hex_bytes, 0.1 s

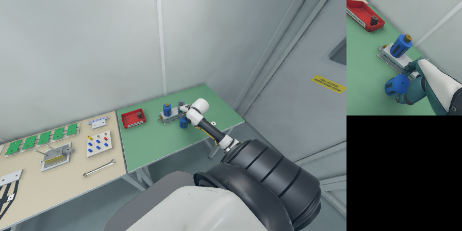R 71 617 490, 0 100 0, -49 0 87, 58, tips 15 10 124, 24 83 126, 6 83 125, -10 40 66, -21 39 59. Base. Head -34 50. Camera 701, 0 77 64, 100 0 0

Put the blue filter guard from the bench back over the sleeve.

8018008138008008009798007B68017F385E801800852801800800800800800800800800800800800
